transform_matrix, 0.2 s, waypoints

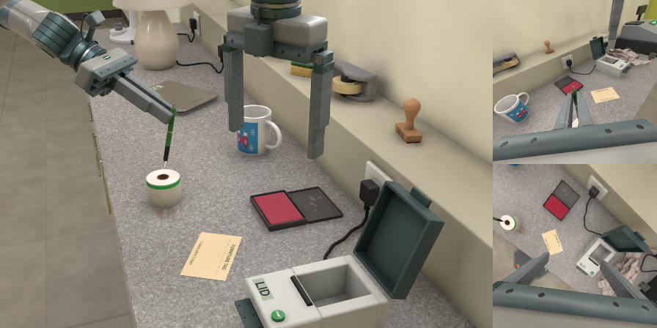R 471 -545 260, 0 0 -100, 0 -100 0, 128. L 545 -238 188, 29 -81 -51, -93 -36 4, 11. Camera -78 -963 575, 67 58 -46, 64 -76 -1
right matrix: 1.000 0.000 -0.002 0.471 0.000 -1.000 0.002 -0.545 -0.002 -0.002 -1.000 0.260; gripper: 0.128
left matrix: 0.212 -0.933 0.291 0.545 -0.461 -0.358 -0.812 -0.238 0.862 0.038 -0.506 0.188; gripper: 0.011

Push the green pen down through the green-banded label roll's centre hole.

right matrix: 1.000 0.000 -0.001 0.471 0.000 -1.000 0.001 -0.545 -0.001 -0.001 -1.000 0.260
left matrix: 0.156 -0.950 0.272 0.537 -0.471 -0.313 -0.824 -0.242 0.868 0.000 -0.496 0.186; gripper: 0.007
